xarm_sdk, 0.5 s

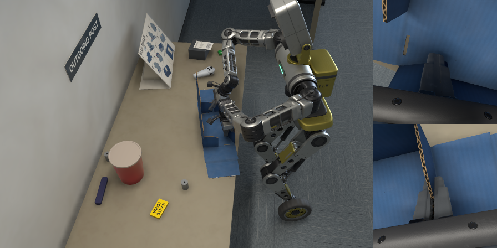R 444 -110 39, 54 0 -84, 0 -100 0, 2. L 391 87 37, 0 0 -100, 7 -100 0, 0. Base. Camera 572 1340 1501, 1 -68 -73, -99 8 -8
right.set_servo_cartesian([443.7, -110.4, 39.1, 179.9, -32.5, -0.2])
right.set_gripper_position(18)
left.set_servo_cartesian([391.3, 87.5, 37.5, -179.9, -0.3, 4.0])
left.set_gripper_position(0)
base.move(0.0, 0.0, 0.0)

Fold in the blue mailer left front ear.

right.set_servo_cartesian([443.8, -110.5, 37.9, 180.0, -32.8, -0.3])
right.set_gripper_position(0)
left.set_servo_cartesian([371.5, 76.1, 37.4, -179.9, -0.2, 0.3])
left.set_gripper_position(2)
base.move(0.1, -0.1, 0.0)
